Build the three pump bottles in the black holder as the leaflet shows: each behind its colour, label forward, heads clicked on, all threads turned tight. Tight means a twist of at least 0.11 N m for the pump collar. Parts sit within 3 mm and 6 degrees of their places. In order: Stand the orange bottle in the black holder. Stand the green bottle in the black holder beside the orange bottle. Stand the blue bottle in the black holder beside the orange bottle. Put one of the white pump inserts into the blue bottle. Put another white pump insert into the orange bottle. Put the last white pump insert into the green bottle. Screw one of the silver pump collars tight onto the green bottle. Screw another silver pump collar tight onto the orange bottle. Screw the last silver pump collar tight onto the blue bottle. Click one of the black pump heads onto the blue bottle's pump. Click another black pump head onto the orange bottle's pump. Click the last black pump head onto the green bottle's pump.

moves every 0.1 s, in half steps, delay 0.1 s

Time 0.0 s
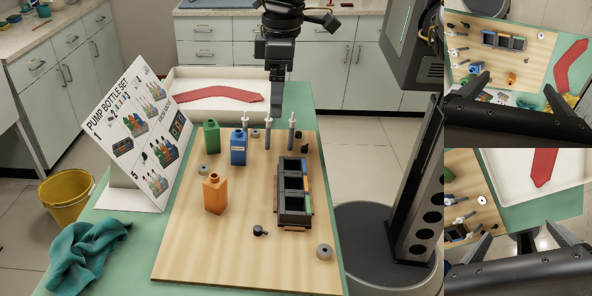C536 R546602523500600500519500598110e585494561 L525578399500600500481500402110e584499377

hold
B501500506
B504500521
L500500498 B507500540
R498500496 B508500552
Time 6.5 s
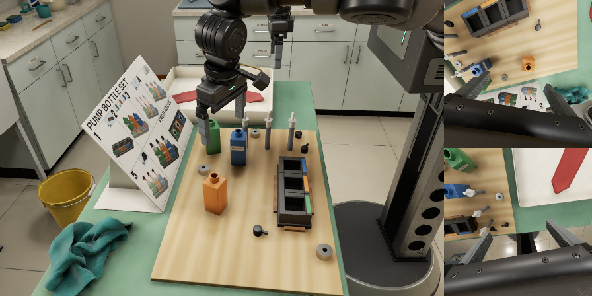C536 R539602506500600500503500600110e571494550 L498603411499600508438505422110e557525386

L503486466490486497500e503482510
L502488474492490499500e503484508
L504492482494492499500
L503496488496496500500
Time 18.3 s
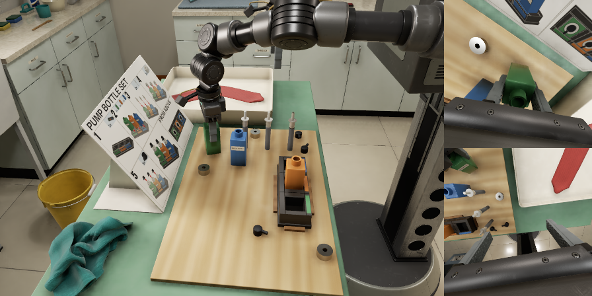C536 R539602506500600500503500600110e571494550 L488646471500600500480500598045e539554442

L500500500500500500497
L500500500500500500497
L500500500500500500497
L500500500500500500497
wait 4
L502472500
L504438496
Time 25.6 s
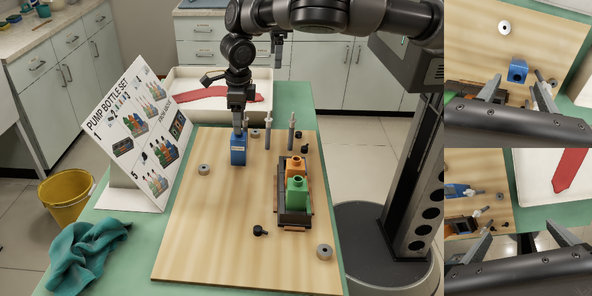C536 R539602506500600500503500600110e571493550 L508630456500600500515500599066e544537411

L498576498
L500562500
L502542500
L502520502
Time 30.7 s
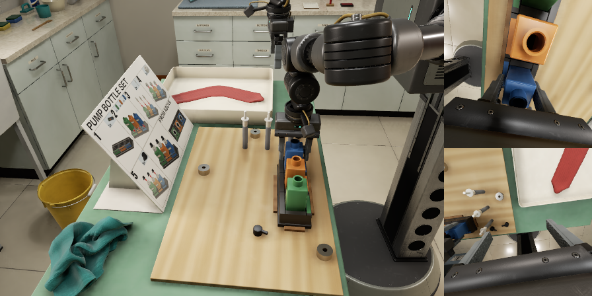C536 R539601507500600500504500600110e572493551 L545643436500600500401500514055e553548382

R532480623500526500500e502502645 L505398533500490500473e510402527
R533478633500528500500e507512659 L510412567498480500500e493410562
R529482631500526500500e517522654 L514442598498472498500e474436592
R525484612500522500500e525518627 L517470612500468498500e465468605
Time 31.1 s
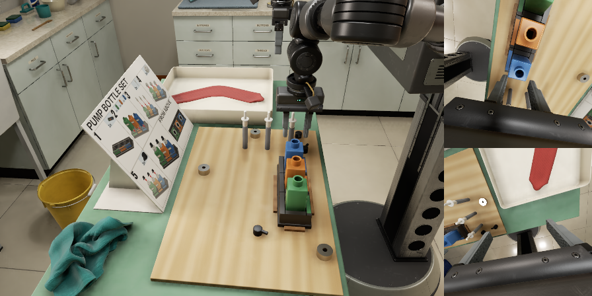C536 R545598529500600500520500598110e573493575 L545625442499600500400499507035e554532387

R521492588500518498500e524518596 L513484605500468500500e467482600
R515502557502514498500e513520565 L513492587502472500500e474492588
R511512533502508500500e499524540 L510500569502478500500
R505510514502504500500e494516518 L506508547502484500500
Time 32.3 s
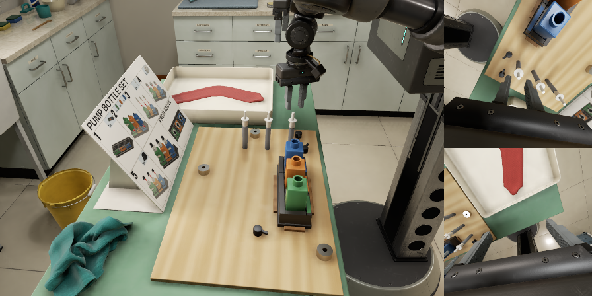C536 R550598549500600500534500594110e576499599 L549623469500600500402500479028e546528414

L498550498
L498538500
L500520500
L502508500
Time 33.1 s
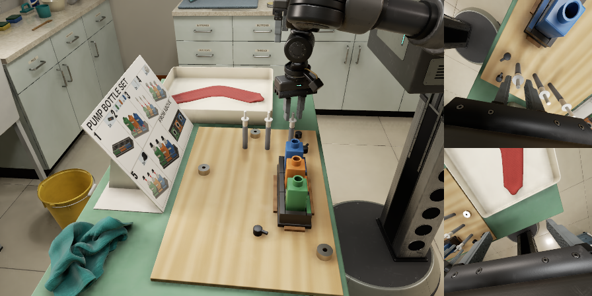C536 R550598549500600500534500594110e576499599 L549632469500600500402500479025e543536415

hold
hold
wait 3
L500472500
L500442500
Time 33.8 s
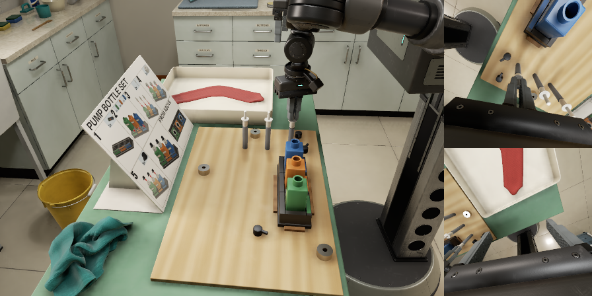C536 R549598549500600500534500594110e576499599 L549632469500600500402500479006e543536415

L500404500e529424486
L502384500e540410483
L502370500e548404480
L501374490e551414472
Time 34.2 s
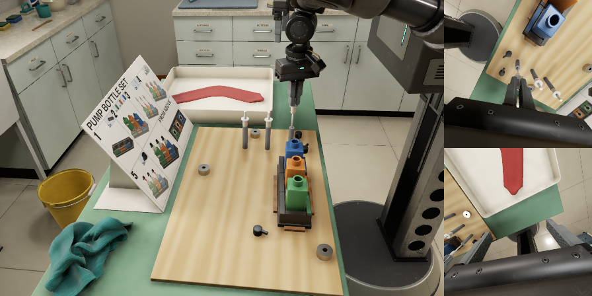C536 R549598549500600500534500594110e576499599 L548616469500600500402500479006e548523412

L494406451e551438442
L488446409e557456415
L484480380e557480396
L486496382e548498402
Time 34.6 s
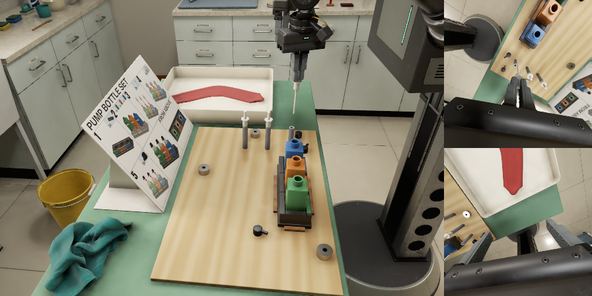C536 R550598550500600500534500594110e576499599 L548597461499600500402499479006e559510402

L489506399e537514417
L489508419
L492514447
L497518470
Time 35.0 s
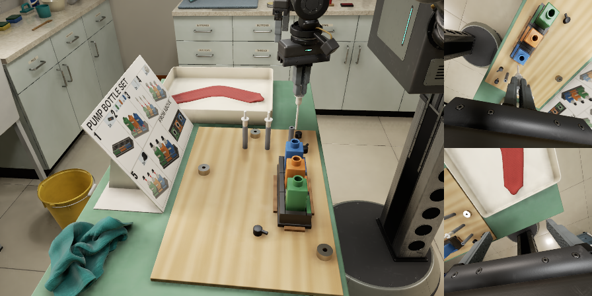C536 R550598549500600500534500594110e576499599 L545598440500600500402500479006e567511385

L499516488
hold
hold
hold
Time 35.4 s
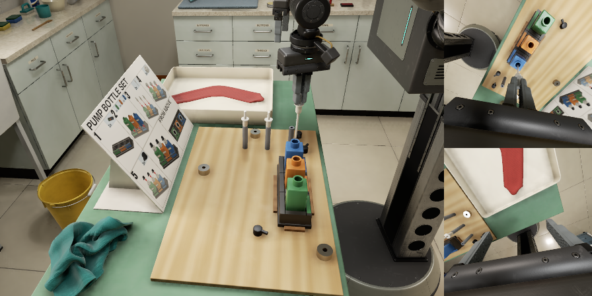C536 R549598549500600500534500594110e576499599 L545600436500600500402500479006e567514382

hold
hold
L500526500
L502556500
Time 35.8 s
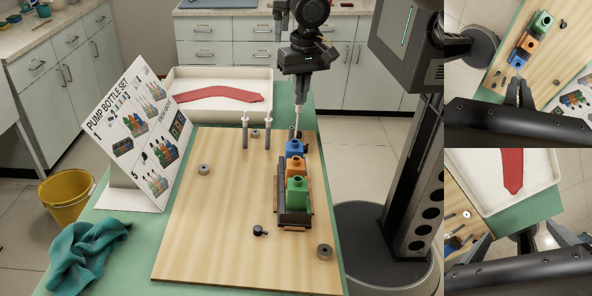C536 R550598549500600500534500594110e576499599 L545600437500600500402500479006e567514382

L502584500
L500592500e465554505
L500590500e467554507
L500580500e471550508
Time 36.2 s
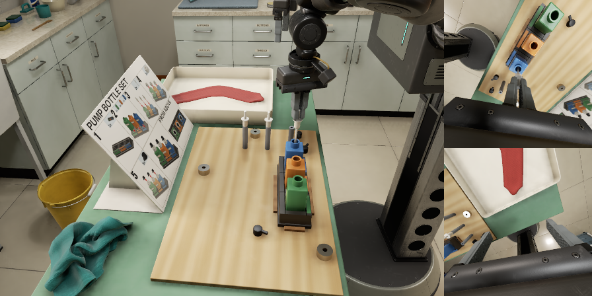C536 R549598549500600500534500594110e576499599 L545614437500600500402500479006e562522382

L502562500
L500542500
L500522500
hold
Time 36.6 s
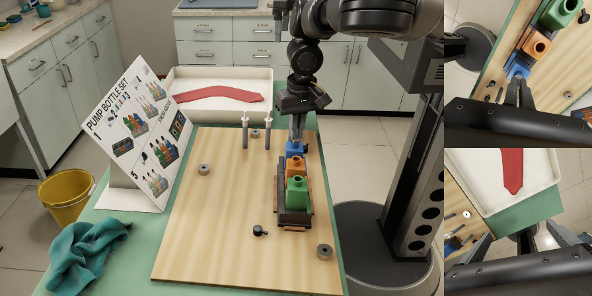C536 R549598549500600500534500594110e576499599 L545627437500600500402500479006e557531383

hold
hold
L500500500500500500514
hold
hold
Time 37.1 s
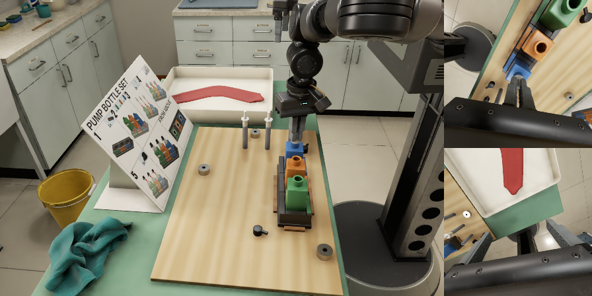C536 R550598549500600500534500594110e576499599 L545628437500600500402500479006e557531383

hold
hold
hold
L502474500
L500448504500500500508
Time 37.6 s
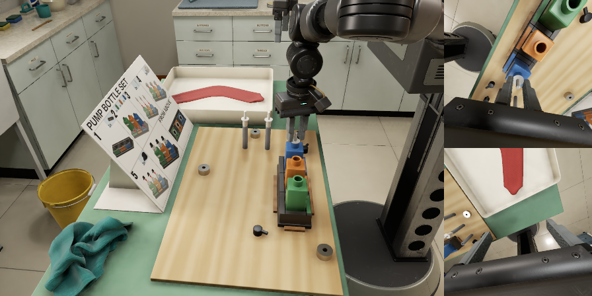C536 R549598549500600500534500594110e576499599 L545628437500600500402500479020e557531383

L490424527500496500500
L479424554500490500500
L468454588500484500500e473462582
L459494607500480500500e455488603
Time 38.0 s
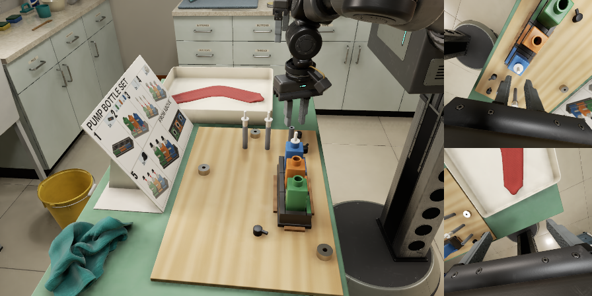C536 R550597549500600500534500594110e576499599 L543616441500600500403500476028e558523387

L456522611500480498500e448510610
L459528601500482498500e455522601
L469528582500484500500e467524583
L476528566502486502500e474526568
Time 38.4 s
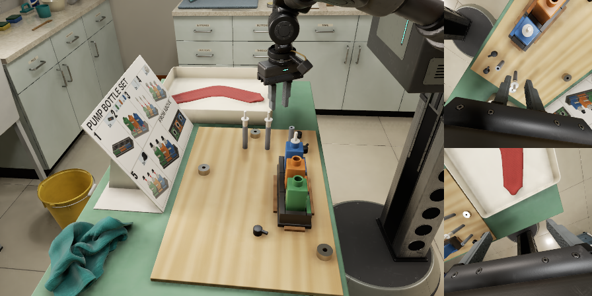C536 R549598549500600500534500594110e576499599 L535617461501600500407501464028e550523407

L486528541e482524541
L492524523502496500500e488520525
L495516508500498500500
hold
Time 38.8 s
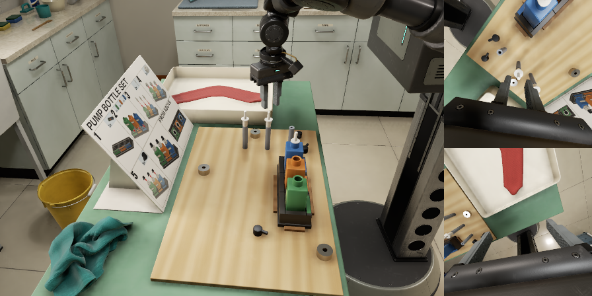C536 R550598549500600500534500594110e576499599 L532622471500600500409500458028e546528416

hold
hold
L502500500
hold
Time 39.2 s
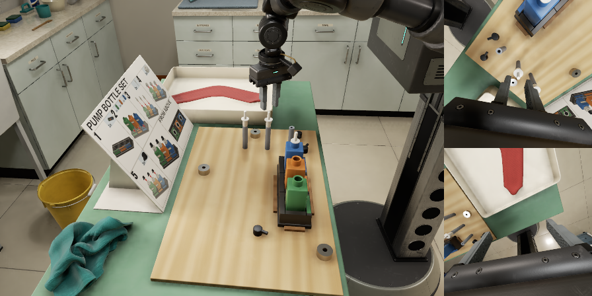C536 R550598549500600500534500594110e576499599 L531623471500600500409500458028e545528417

L500512500
L500534498
L500548498
L500544498
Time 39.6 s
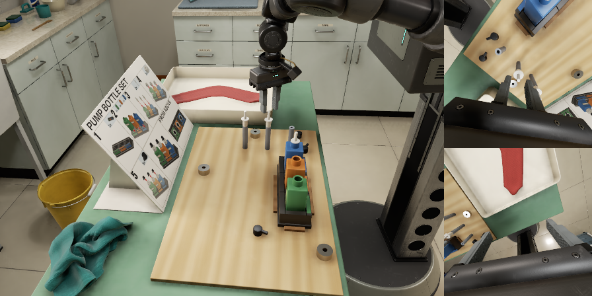C536 R550598549500600500534500594110e576499599 L531627471500600500409500458028e545530417

L500530500
hold
hold
hold
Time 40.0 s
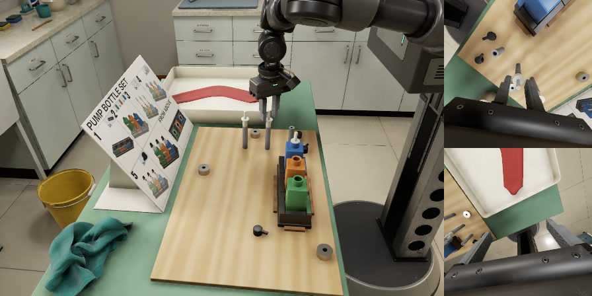C536 R549598549500600500534500594110e576499599 L531632471500600500409500458028e543535418

L500500498500500500472
hold
L500500500
hold
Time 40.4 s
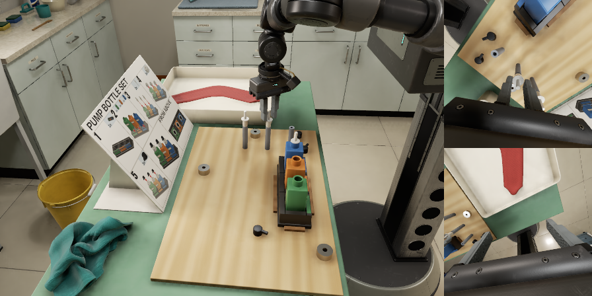C536 R549598549500600500534500594110e576499599 L531632471500600500409500458016e543535418

hold
hold
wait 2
L500470500
L500434500
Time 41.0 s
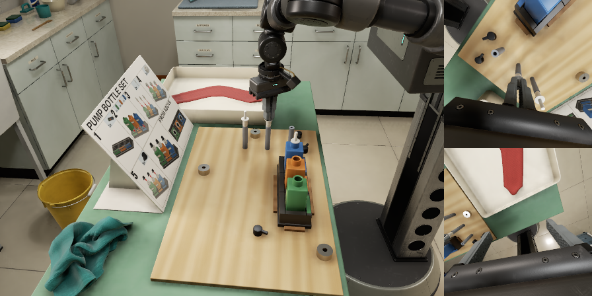C536 R549598549500600500534500594110e576499599 L531632471500600500409500458006e543535418

L500394500e529424490
L502374496e539410489
L505362484e548406478
L509372465e550420460
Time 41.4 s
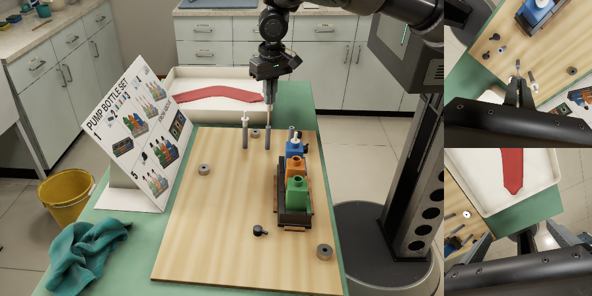C536 R549598549500600500534500594110e576499599 L531615471500600500409500458006e548523416

L514408427e558428433
L521448389e562448405
L528484364e560478385
L528500358e559504377
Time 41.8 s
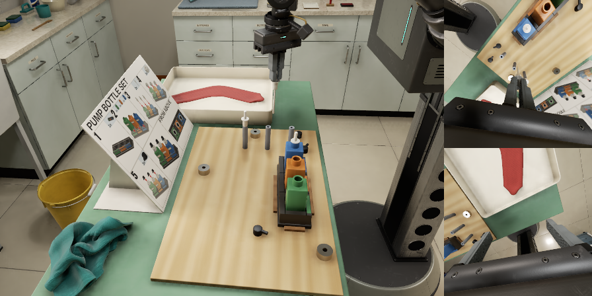C536 R549598549500600500534500594110e576499599 L534596459500600500409500458006e559509404

L528508362e558516383
L527508372e559520393
L523508390e556520410
L520510411
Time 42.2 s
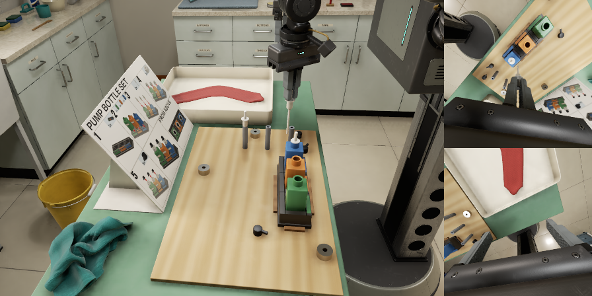C536 R549597549500600500534500594110e576499599 L539596432500600501409500458006e571511380

L513516439
L507518464
L501516486
hold
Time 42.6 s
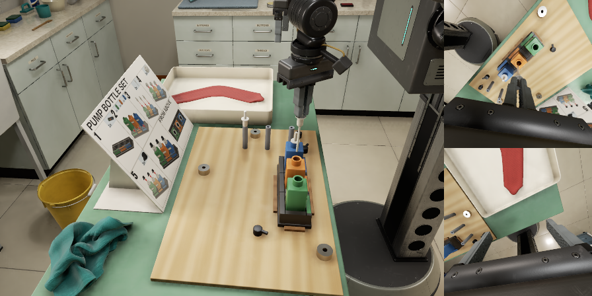C536 R550597549500600500534500594110e576499599 L542599418500600500409500458006e577515370

hold
hold
L502498500
L502514500
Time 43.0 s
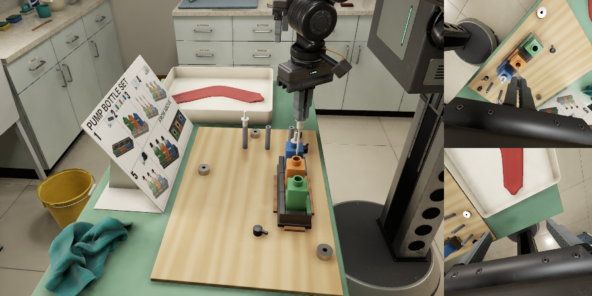C536 R549598549500600500534500594110e576499599 L542600418500600500409500458006e577515370

L500540500
L500570500
L500588498
L500592498e470548497
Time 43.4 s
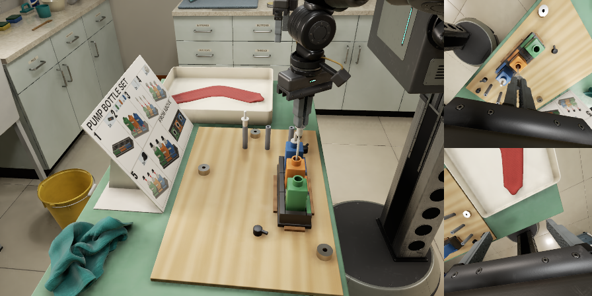C536 R550598549500600500534500594110e576499599 L542607418500600500409500458006e574519369

L500586500e472546502
L500572500e478538502
L502554500
L500532500
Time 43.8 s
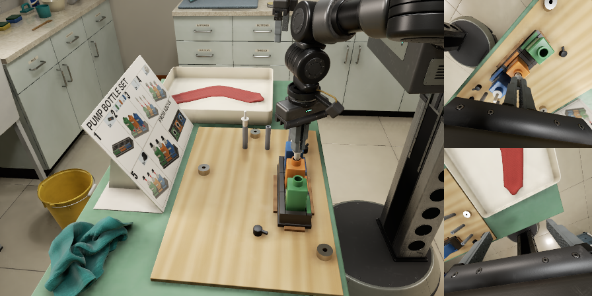C536 R549598549500600500534500594110e576499599 L542624418501600500409500458006e569529369

hold
hold
hold
hold
L500500500500500500514
